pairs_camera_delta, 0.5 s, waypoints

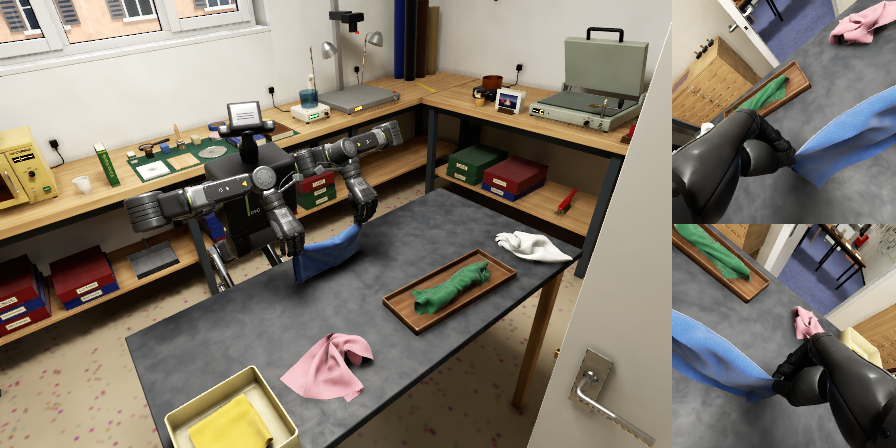R -113 75 1157, 9 81 58, 59 43 -68, 0, tips 16 39 125, 22 51 126, 4 51 126, -12 47 121, -27 49 109. L 75 -12 1266, 4 84 55, -59 -42 69, 0, tips 16 -41 126, 22 -53 126, 6 -47 125, -13 -47 122, -28 -49 109. Base. Camera 823, -8 -84 -54

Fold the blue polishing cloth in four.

R: position x=+21 y=+30 z=-11 rotation rx=+3.8 ry=-1.7 rz=+2.1 thumb thumb_x=+4 thumb_y=+36 thumb_z=-19 index index_x=-4 index_y=-22 index_z=-11 middle middle_x=+1 middle_y=-12 middle_z=-6 ring ring_x=+0 ring_y=+0 ring_z=+0 little little_x=+0 little_y=+0 little_z=+0 | L: position x=+20 y=+30 z=-11 rotation rx=+3.6 ry=-1.9 rz=+2.6 thumb thumb_x=+3 thumb_y=-41 thumb_z=-22 index index_x=-4 index_y=+25 index_z=-12 middle middle_x=-1 middle_y=+10 middle_z=-6 ring ring_x=+0 ring_y=+0 ring_z=+0 little little_x=+0 little_y=+0 little_z=+0 | base forward=+0 left=+0 turn_left=+0.0
